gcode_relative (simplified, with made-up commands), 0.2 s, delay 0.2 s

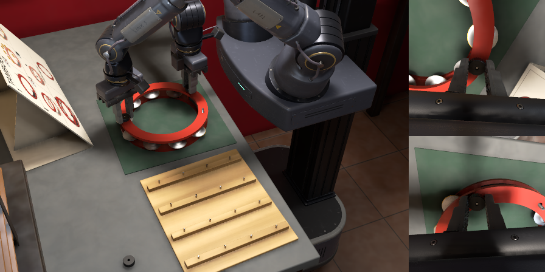R 302 -10 858, 0 -1 -100, -20 98 -1, 22. L 500 41 857, 0 0 -100, 94 34 0, 22. Camera 681 1041 1766, -27 -66 -70, -93 37 0

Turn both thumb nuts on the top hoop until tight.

T1 G91 G1 X0.0 Y0.0 Z0.0 A0.0 B0.0 C-22.4 S0.4
T2 G91 G1 X-0.1 Y0.1 Z0.0 A-0.1 B-0.5 C-22.3 S0.0
